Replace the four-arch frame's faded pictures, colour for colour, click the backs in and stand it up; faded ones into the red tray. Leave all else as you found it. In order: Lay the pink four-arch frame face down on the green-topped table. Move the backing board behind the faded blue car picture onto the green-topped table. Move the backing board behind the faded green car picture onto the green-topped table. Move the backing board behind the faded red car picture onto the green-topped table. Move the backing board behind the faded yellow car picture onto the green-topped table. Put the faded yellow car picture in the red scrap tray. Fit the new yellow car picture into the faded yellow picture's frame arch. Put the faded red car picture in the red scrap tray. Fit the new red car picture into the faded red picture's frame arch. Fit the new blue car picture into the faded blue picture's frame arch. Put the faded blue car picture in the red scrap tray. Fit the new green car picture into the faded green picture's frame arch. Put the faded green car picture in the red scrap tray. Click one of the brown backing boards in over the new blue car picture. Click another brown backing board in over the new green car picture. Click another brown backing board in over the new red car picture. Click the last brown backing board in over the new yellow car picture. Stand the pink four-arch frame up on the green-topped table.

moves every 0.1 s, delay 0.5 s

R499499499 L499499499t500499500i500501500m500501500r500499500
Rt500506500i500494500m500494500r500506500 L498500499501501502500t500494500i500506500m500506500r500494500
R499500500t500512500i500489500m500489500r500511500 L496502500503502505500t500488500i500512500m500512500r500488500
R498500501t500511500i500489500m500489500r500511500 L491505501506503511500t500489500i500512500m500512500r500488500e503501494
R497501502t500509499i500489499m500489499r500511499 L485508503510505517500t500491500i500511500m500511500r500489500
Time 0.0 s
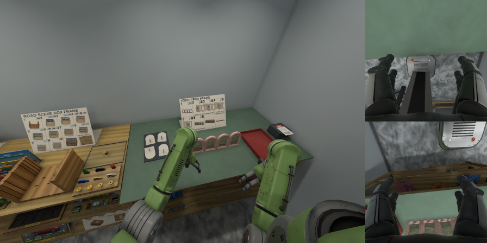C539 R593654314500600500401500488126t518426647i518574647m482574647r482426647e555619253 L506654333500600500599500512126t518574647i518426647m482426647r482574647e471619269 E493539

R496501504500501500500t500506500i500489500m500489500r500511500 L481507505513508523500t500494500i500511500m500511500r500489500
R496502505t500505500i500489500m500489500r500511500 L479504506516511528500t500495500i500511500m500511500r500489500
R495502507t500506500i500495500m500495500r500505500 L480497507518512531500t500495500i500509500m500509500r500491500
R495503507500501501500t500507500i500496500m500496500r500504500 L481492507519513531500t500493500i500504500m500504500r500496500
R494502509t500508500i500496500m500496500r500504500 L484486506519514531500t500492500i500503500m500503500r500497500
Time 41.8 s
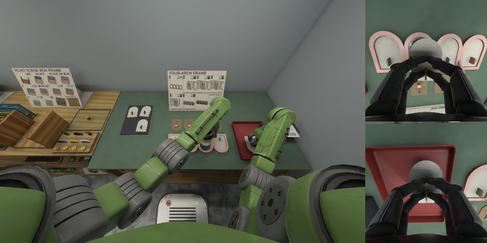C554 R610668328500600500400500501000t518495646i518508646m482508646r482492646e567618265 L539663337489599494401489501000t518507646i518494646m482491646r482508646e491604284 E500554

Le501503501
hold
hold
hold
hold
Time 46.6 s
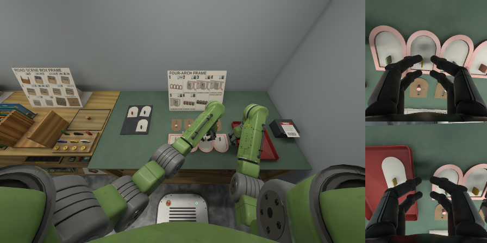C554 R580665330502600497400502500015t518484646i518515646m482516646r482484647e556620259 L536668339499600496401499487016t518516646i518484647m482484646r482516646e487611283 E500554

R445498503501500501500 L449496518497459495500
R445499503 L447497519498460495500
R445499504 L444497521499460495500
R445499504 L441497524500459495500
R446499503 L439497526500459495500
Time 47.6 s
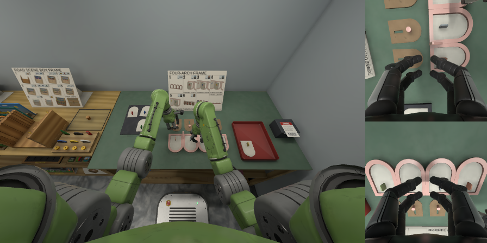C554 R524664334502600499400502500015t518484646i518515646m482516646r482484647e544623264 L487663359525597503500503400016t518516646i518484647m482484646r482516646e459610281 E500554

R475508501 L438499531505466498500
R487509501 L438498531505466498500
R496507500 L439498531505466498500
R500504500 L439498531505466498500
L442499530505467499500
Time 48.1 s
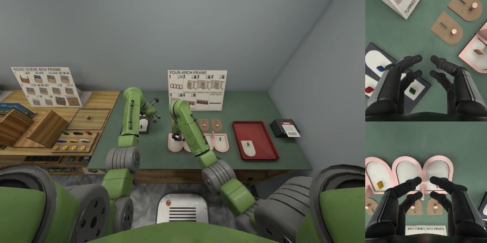C554 R498663336501600500400501501015t518484646i518515646m482516646r482484647e534620271 L454661374524594523564503423016t518516646i518484647m482484646r482516646e448610283 E500554

L449500527504471499500
L460503521504477500500
L477508513503486501500
R502499498 L491510505502494501500
R502499498 L500506501
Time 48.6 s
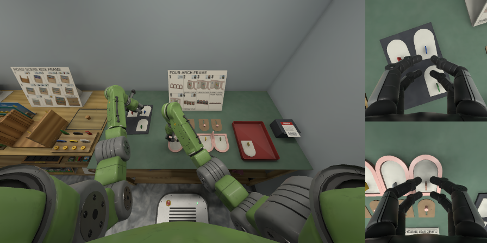C554 R491667336500600500400500501015t518484646i518515646m482516646r482484647e531622273 L422661391510591540596501473016t518516646i518484647m482484646r482516646e438607292 E500554

hold
hold
hold
hold
hold
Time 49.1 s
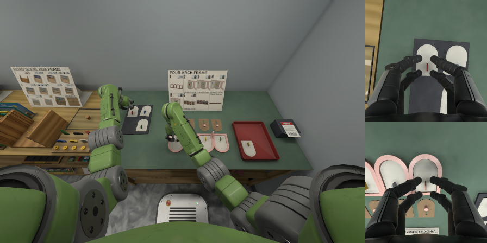C554 R491667336500600500400500501015t518484646i518515646m482516646r482484647e531622272 L404665400497589545600499507016t518516646i518484647m482484646r482516646e432603299 E500554

hold
R502499499 L503498499
R503500499 L504498499
hold
hold
hold
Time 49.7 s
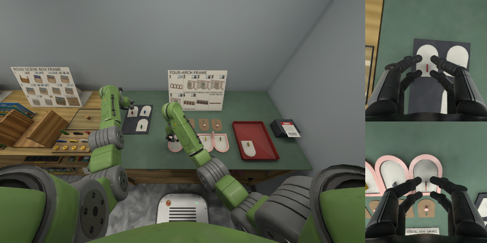C554 R491667336500600500400500501015t518484646i518515646m482516646r482484647e531622273 L404665401497589546600500507016t518516646i518484647m482484646r482516646e432604299 E500554

R501505499 L501505500
R501513500 L502512502
R502523501 L503521503
R502529502t500503500i500498500m500498500r500503500 L503526505t500498500i500503500m500502500r500498500
R502526500t500505500i500496500m500496500r500506500 L502525502t500496500i500505500m500504500r500496500
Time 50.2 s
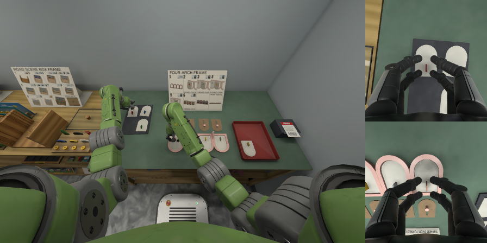C554 R491667336500600500400500501015t518484646i518515646m482516646r482484647e531622273 L404665401497589546600500507016t518516646i518484647m482484646r482516646e432604299 E500554

R501518499i500496500 L501517500i500505500m500504500
R501508499t500505500i500495500m500496500r500506499 L501508498t500496500i500505500m500504500r500496500
Rt500505500i500495500m500496500r500506499 Lt500496500i500505500m500505500r500496500
Rt500505500i500495500m500496500r500505500 Lt500496500i500505500r500496500
Rt500505500i500495500m500496500r500504500 Lt500496500i500505500m500505500r500496500
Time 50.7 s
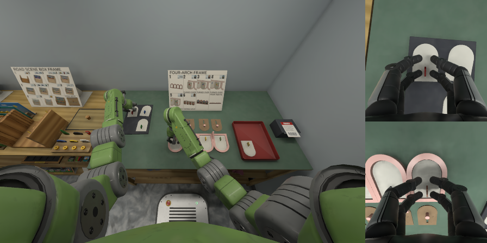C554 R492677337500600500400500501013t518485646i518515646m482515646r482485647e532626272 L405675403497589545600500507014t518515646i518485647m482485646r482516646e432605302 E500554

R501500499t500502500i500498500m500499500r500501500 Lt500496500i500504500m500505500r500495500
Rt500503498i500495497m500494497r500505497 Lt500496500m500501500r500498500
Rt500502498i500496497m500495497 Lt500498499i500505498m500505498r500495498
R501499499i500496498m500495498 L501499498499500500500i500506497m500505497
R501493499r500504498 L501499492494500500500
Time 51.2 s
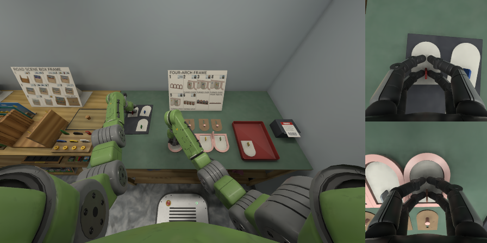C554 R492681337500600500400500501000t518493647i518508647m482510647r482492647e532628272 L405678403497589546600500507000t518509646i518492647m482491647r482510646e432606303 E500554

R501484499 L502498486489500500500
R501470499 L503499480486500499500e498489511
R505461499 L503499477484500499500e497491512
R523463497e500489503 L502500477484500499500e497491513
R545472496 L502498481486500499500e497490513
R562484495 L502493487491500499500
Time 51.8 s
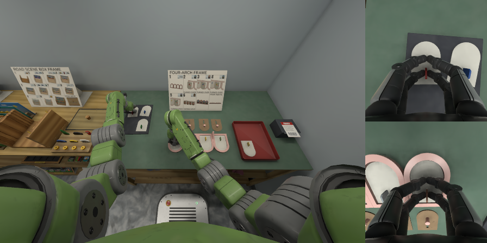C554 R492680337500600500400500501000t518494646i518507646m482510646r482493646e532627272 L405678402497590543600500507000t518508646i518495647m482492647r482509647e432605303 E500554

R571492494 L502482494
R574498493 L503469497499501500500
R574497494 L506459497500504500500
R573497494 L521463492500515499500
R574498494 L538475484500528498500
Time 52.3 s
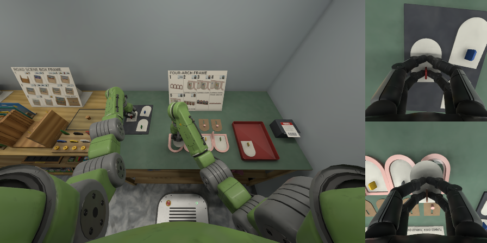C554 R500665336500600501400500500000t518494646i518507646m482510646r482493646e536624270 L406680391499598519600500507000t518508646i518495647m482492646r482508647e431601308 E500554

R574499494 L550486480500537497500
R574499494 L555492479501541497500
R574500494 L558496479500543496500
R574500494 L558497478500543496500
R574500494 L555497478500543496500
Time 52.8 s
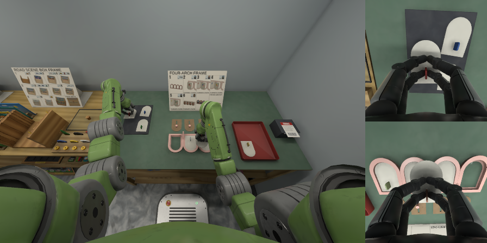C554 R536662334499600501400499500000t518494646i518507646m482510646r482493646e548623261 L409666389501599516600500499000t518508646i518495647m482492646r482509647e432598305 E500554

R573500494 L553497478500543496500
R573501494 L551497478499543496500
R573501494 L548497478499543496500
R574501493 L545498477498543497500
R571501493 L541499476498543497500
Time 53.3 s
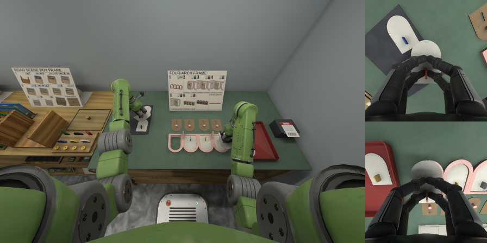C554 R572662331499600500400499501000t518494646i518507646m482510646r482493646e556621259 L436661379515598512576496435000t518508646i518495647m482492646r482509647e442604296 E500554

R563503494 L538499475497543497500
R552504495 L535499475497544497500
R533508496 L531500475497543497500
R516510498 L528500474497543498500
R504508498 L525500473496543498500
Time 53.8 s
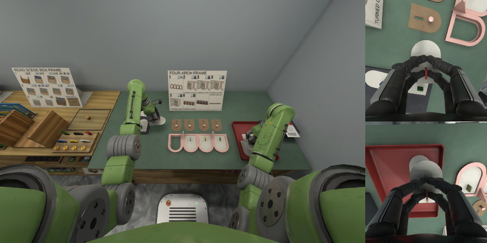C554 R609663329499600500400499501000t518494646i518507646m482510646r482493646e568618266 L461660368523597496511494401000t518508646i518495647m482492646r482509647e450605293 E500554

L523500473496543499500
L523501473496542499500
L523502473496541499500
L520503476497537499500i500504498
L517504480497531499500
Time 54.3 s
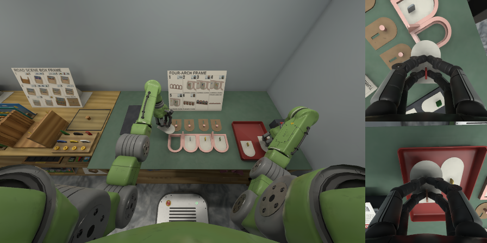C554 R630667327499600500400499500000t518494646i518507646m482510646r482493646e579617271 L477660354516596477440491420000t518508646i518495647m482492646r482509647e458603292 E500554

Re500501501 L510508487498520499500e509499496
Re501502501 L504512492499510499500e505499498
L500509497500504500500
L500503498500501500500
hold
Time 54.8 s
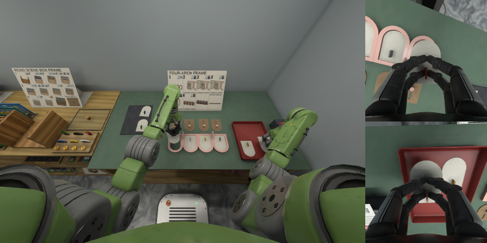C554 R631667327500600500400500501000t518494646i518507646m482510646r482493646e579617271 L489661341496594467402489481000t518508646i518495647m482492646r482509647e467603288 E500554

hold
hold
hold
L498500499
R498499499 L497500500
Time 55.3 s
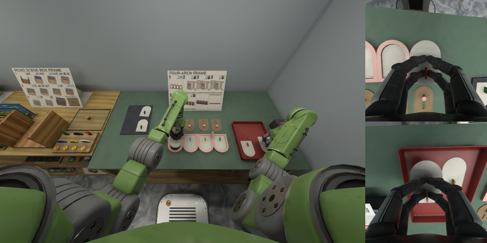C554 R631667327500600500400500500000t518494646i518507646m482510646r482493646e579618271 L492665338489594467401489501000t518508646i518495646m482492646r482509647e470603287 E500554

R497499499 L497500499
L498499499
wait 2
R500503499499500500500 L498505500499501501500t500498499
R500509500498500501500 L498512500i500503498
R500517500497500502500 L498520500498501501500
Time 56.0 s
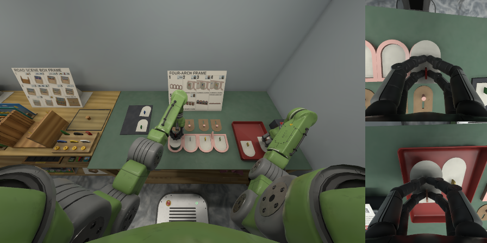C554 R631668327500600500400500501000t518494646i518507646m482510646r482493646e579618271 L491665338490594467401489501000t518508646i518495646m482492646r482509647e470603287 E500554

R500522500 L498524500499501501500
R500523499499500501500 L499521500499501501500
R499521499 L499516499e502505502
R499516499 L499510499
R499512498 L499508498
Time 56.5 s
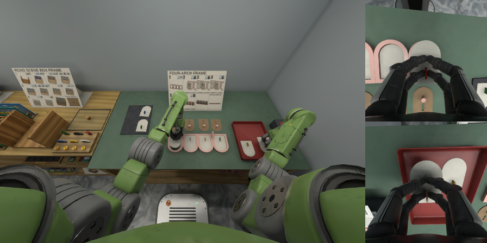C554 R631669327499600499400499501000t518494646i518507646m482510646r482493646e579618272 L491667338488593466401488502000t518508646i518495646m482492646r482509647e470605288 E500554

R499505499t500499500i500500499m500498499r500501499
R499502499500500499500t500494500i500505500m500503500r500495500 L500501499
Rt500491500i500509500m500506500r500492500 L501499501
R499499499i500508501m500506501r500492501 L502500502i500504498
Rt500495501 L500501501501500497500
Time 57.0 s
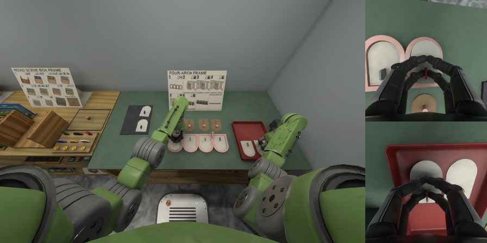C554 R631680327497600496400497501000t518494646i518507646m482510646r482493646e580622272 L490677338487592464401487503000t518507646i518494646m482492646r482509647e471608289 E500554

R499497499m500502500 L498503499502500495500
R499492499r500499500 L497504498502500494500
R499484499 L497504498502500494500
R497470499 L497503499501500495500
R491460499 L498502499501500497500
